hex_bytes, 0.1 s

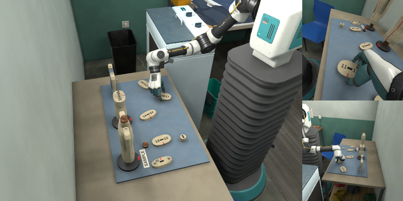R 65 954 1072, 33 94 -9, -26 0 -96, 39, tips 15 10 124, 15 84 125, 6 44 74, -10 40 66, -22 39 60. Base. Camera 979, 0 68 73, 100 0 0

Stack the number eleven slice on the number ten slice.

800800800800800800A738008008008007F3800800800800800800800800800800800800800
